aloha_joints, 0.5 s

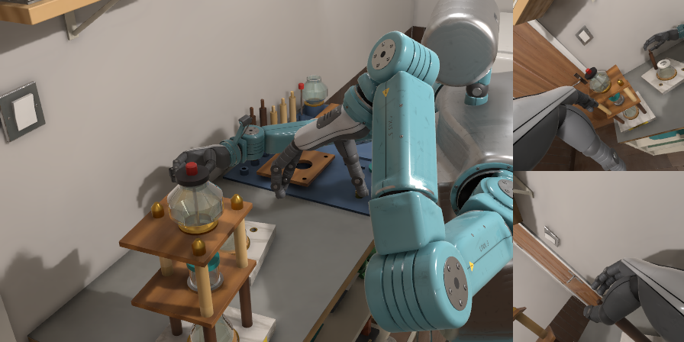R joints 60 33 -49 72 138 -28 6, 659 -88 198, -1 100 0, 100 1 0, 31, tips 15 24 124, 24 69 125, 6 70 125. L joints 123 64 -48 130 105 -116 68, 341 269 401, 0 0 -100, -100 0 0, 96, tips 15 12 123, 21 -106 124, 4 -106 125. Torso joints 247. Base. Camera 280 1045 878, 17 -85 -50, -98 -17 -6
[2.145, 1.113, -0.842, 2.271, 1.826, -2.023, 1.179, 1.00, 0.015, 0.012, 0.123, 0.021, -0.106, 0.124, 0.004, -0.106, 0.125, 1.040, 0.576, -0.859, 1.264, 2.413, -0.485, 0.109, 0.32, 0.015, 0.024, 0.124, 0.024, 0.069, 0.125, 0.006, 0.070, 0.125, 0.247, 0.000, 0.000, 0.000]

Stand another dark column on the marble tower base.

[2.142, 1.116, -0.843, 2.274, 1.825, -2.020, 1.179, 1.00, 0.015, 0.012, 0.123, 0.021, -0.106, 0.124, 0.004, -0.106, 0.125, 1.221, 0.786, -0.946, 1.285, 2.286, -0.701, 0.178, 0.38, 0.015, 0.021, 0.124, 0.024, 0.072, 0.125, 0.006, 0.072, 0.125, 0.248, 0.000, 0.000, 0.000]
